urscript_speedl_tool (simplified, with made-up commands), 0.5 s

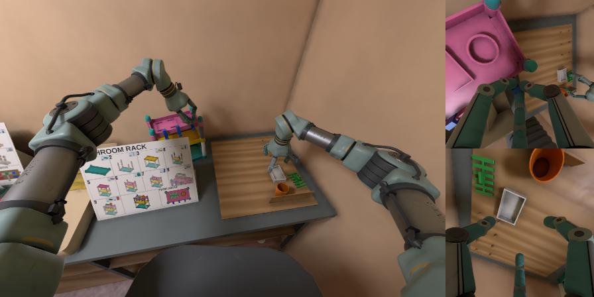R 238 543 487, 6 99 15, -100 6 -1, 91, tips 0 -54 146, 46 27 147, -46 27 147. L -142 390 603, 37 91 20, 80 -42 42, 7, tips 0 8 146, 12 -7 147, -10 -6 146. Base. Head 2 43. Camera 673, 0 69 73, 100 0 0

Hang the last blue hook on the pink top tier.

right: speedl(in_tool([-0.017, -0.056, 0.093, -0.05, 0.24, 0.59]), a=5)
right: rq_move(90)
right: set_thumb([0.000, 0.000, 0.000])
right: set_index([0.000, 0.000, 0.000])
right: set_middle([0.000, 0.000, 0.000])
left: speedl(in_tool([0.000, 0.000, 0.000, 0.00, 0.00, 0.00]), a=5)
left: rq_move(255)
left: set_thumb([0.000, 0.000, 0.000])
left: set_index([-0.003, 0.000, 0.001])
left: set_middle([0.000, 0.000, 0.000])
set_base([0.000, 0.000, 0.000])
set_head([0.00, 0.00])
